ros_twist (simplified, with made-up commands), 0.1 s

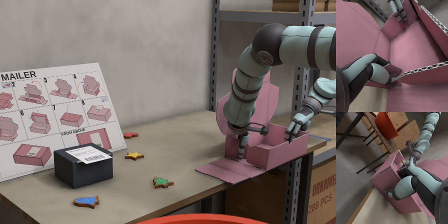R 538 -137 32, 17 22 -96, -2 98 22, 16, tips 13 29 103, 19 57 106, 4 58 104. L 600 62 15, 10 0 -99, -50 86 -6, 0, tips 15 -34 104, 21 -43 105, 3 -44 104. Base. Camera -171 1102 471, 70 -67 -25, -69 -73 1

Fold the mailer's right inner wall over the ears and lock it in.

right_twist: {linear: {x: 0.000, y: 0.000, z: 0.000}, angular: {x: 0.00, y: -0.01, z: 0.03}}
right_gripper: {position: 0.000}
right_thumb: {thumb_x: 0.005, thumb_y: 0.011, thumb_z: -0.010}
right_index: {index_x: -0.002, index_y: -0.011, index_z: -0.005}
right_middle: {middle_x: 0.000, middle_y: 0.000, middle_z: 0.000}
left_twist: {linear: {x: 0.000, y: 0.000, z: 0.000}, angular: {x: 0.00, y: 0.00, z: 0.00}}
left_gripper: {position: 0.000}
left_thumb: {thumb_x: 0.000, thumb_y: 0.000, thumb_z: 0.000}
left_index: {index_x: 0.000, index_y: 0.000, index_z: 0.000}
left_middle: {middle_x: 0.000, middle_y: 0.000, middle_z: 0.000}
cmd_vel: {linear: {x: 0.000, y: 0.000}, angular: {z: 0.00}}
